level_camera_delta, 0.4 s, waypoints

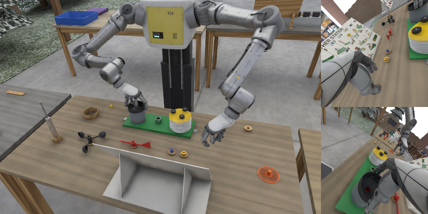R -184 732 1025, 5 100 3, 93 -3 -37, 104, tips 9 -11 133, 26 110 136, 7 112 136, -11 45 65. L 183 741 735, 0 100 1, 94 0 35, 46, tips 14 -21 134, 25 -83 135, 7 -83 135, -11 -43 71. Base. Camera 847, -4 59 81, 100 7 0

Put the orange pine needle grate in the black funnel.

R491458497500505500500t500500500i500502499m500501500r500499505 L610522443499464499487t501495500i500509500m500510500r500499500
